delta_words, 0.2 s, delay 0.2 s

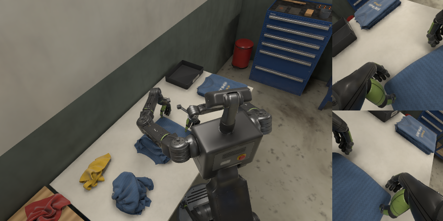R 82 1231 984, -31 92 -24, 47 37 80, 47, tips 15 16 124, 21 78 125, 4 78 125, -13 79 122, -28 81 110. L -78 1232 1116, -14 92 -37, -63 -37 -68, 48, tips 15 -15 124, 21 -78 126, 4 -78 125, -13 -79 122, -27 -81 110. Base. Camera 1294, -4 73 69, 100 6 0

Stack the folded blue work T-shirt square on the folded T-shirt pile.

R left 1 down 21 tipaway 0 open 1t500500500i500500500m500500500r500500500l500499500 L down 21 tipaway 0 open 1t500500500i500500500m500500500r500501500l500500500 B500500500
